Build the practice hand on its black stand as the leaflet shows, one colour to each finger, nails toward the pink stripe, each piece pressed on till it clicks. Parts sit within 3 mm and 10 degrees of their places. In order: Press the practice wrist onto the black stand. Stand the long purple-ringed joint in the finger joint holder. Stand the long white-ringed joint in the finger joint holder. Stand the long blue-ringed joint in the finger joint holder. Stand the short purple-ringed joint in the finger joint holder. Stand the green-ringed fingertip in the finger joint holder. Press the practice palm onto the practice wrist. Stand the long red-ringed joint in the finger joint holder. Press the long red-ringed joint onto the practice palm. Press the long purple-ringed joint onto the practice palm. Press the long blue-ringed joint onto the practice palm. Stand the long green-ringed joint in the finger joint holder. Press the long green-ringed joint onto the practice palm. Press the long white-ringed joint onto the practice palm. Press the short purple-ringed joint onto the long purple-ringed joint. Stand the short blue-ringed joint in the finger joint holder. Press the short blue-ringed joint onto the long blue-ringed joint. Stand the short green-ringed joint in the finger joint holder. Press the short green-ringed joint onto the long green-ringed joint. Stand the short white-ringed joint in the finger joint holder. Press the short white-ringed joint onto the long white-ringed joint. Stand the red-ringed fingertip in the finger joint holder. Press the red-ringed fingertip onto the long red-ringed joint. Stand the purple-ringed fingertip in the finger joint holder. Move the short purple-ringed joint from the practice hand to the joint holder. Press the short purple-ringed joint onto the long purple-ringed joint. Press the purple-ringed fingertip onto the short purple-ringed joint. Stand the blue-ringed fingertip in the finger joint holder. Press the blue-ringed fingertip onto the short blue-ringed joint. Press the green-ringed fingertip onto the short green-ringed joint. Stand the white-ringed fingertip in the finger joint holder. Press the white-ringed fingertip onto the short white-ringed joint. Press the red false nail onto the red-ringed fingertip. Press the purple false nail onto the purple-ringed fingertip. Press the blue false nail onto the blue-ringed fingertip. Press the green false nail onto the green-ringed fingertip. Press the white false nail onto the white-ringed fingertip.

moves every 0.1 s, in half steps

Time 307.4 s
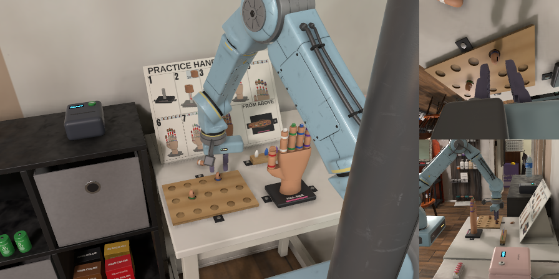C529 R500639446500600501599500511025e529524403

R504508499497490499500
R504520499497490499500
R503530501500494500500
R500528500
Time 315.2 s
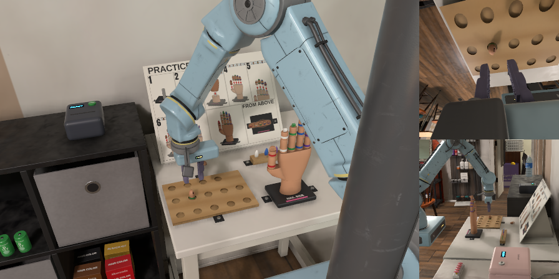C529 R484634426501600500594500534027e524519391

R494548502
R498524501
R502508499
hold
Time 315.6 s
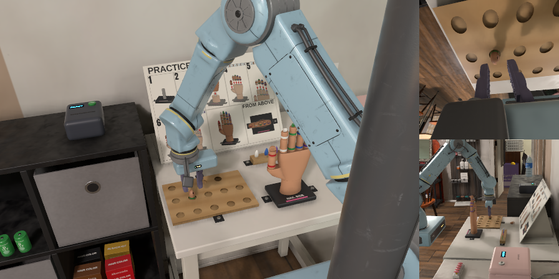C529 R483639426501600500594499535027e521523394

R501500502
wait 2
R500500500
R500502500
R501508502
R502518503
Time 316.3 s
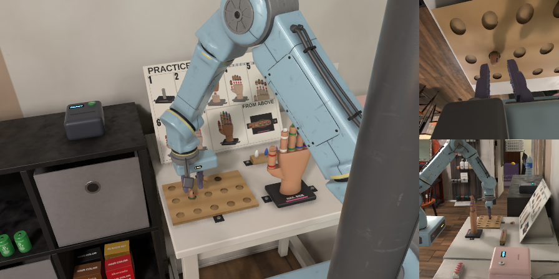C529 R483640426501600500594499534027e521523394

R502528503501498502500
R501530502
R500520500
R500510500500500500482
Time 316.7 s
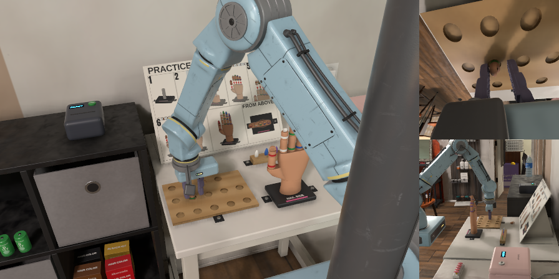C529 R484645427500600500594500535026e519526397

hold
hold
hold
hold
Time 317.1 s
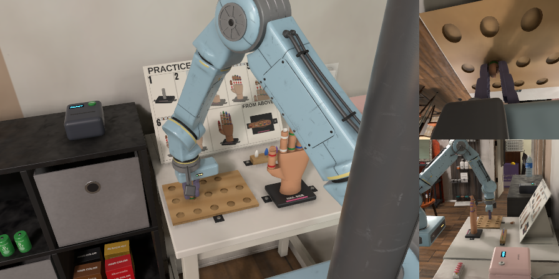C529 R484646427500600500594500535014e519526397

hold
R500498500
R500492500
R502474499500502500500
R507450500500506500500
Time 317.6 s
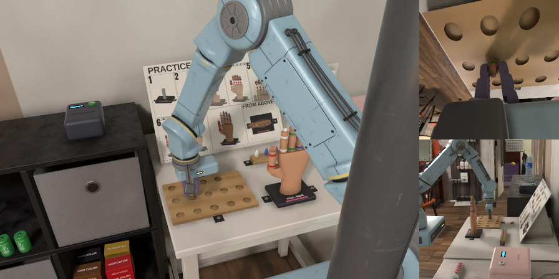C529 R484644427500600501594500535014e520525396

R524428501500514500500
R547412503498528501500
R571402506498546501500
R591400508497558499500
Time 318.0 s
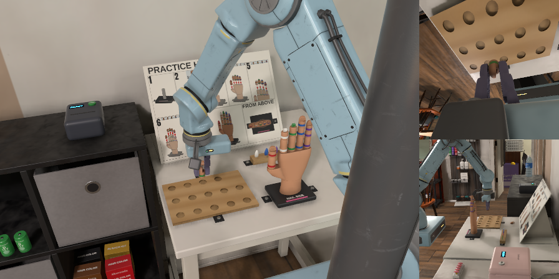C529 R493625428499600500599501514014e531513387

R605400508499566498500
R611400509500570500500
R609402510500570500500
R609404510497570499500
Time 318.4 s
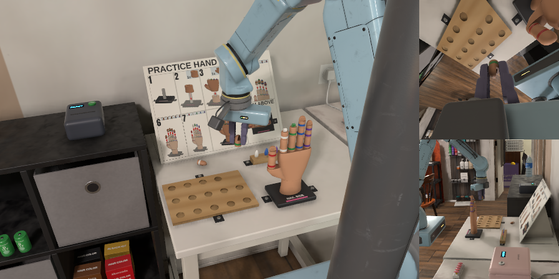C529 R516603430499600501593501464014e548502373

R608422508497570499500
R608444508500568500500
R596468509500562500500
R576486507499550498500
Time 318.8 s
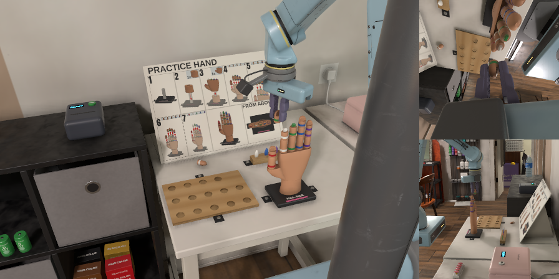C529 R539590431499600500564501424014e560498364

R549498506499532498500
R525504502500516500500
R510504501500506500500
R503502501
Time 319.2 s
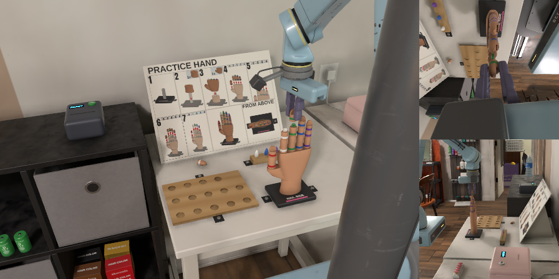C529 R546590432500600500552500414014e561497363

hold
hold
R501504502
R502506503501502497500
R504508502
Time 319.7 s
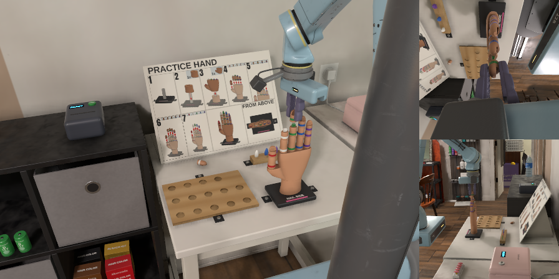C529 R546591433501600500551500414014e561497364

R503506501
R501508502
R500512500
R500514500
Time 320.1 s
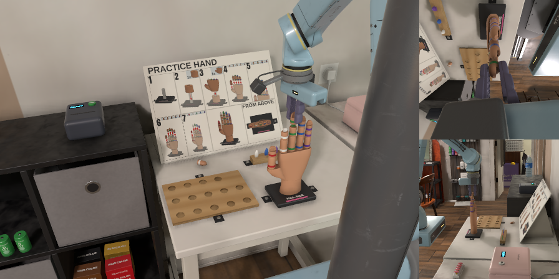C529 R547593433501600500551500414014e560498365

R500514500
R500518500
R500520500
hold
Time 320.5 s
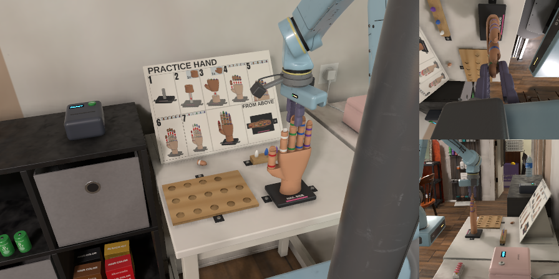C529 R547595433501600500551500414014e560498366

hold
R500508500
R500504500
R500500500
R500498500
R500496500
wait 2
R500498500
R500500500502500499510
hold
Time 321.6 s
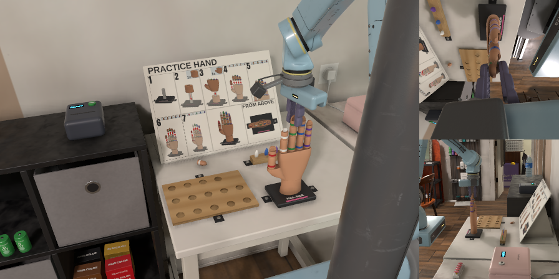C529 R547594433501600500551500414014e560498366

hold
R500502500
hold
R497500502
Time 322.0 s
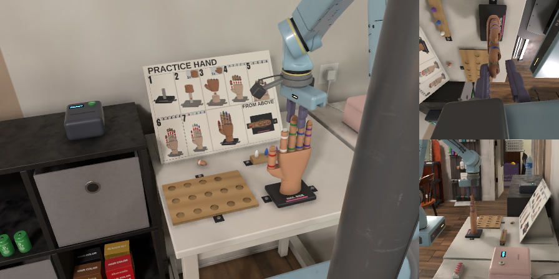C529 R547595433501600501551500414024e560498366

R496498505
R498490504
R499478503
R497458502500494500500
